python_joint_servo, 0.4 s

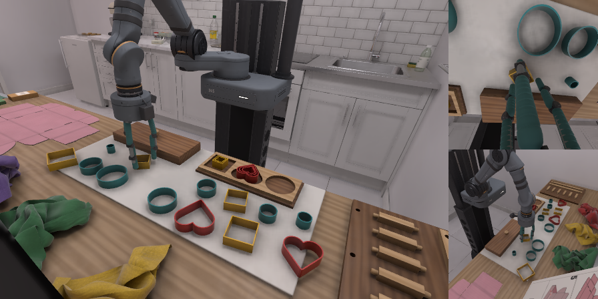R joints 48 -55 36 123 -6 25 -54, 475 -77 35, 0 0 -100, 81 -59 -1, 63. Torso joints 744. Camera 901 440 437, -76 -41 -50, -49 87 4
arm.servo_j([0.843, -0.967, 0.622, 2.145, -0.099, 0.438, -0.936])
arm.gripper.move(0.063)
torso.move(0.744)

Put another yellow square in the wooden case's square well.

arm.servo_j([0.842, -0.968, 0.622, 2.146, -0.098, 0.437, -0.933])
arm.gripper.move(0.049)
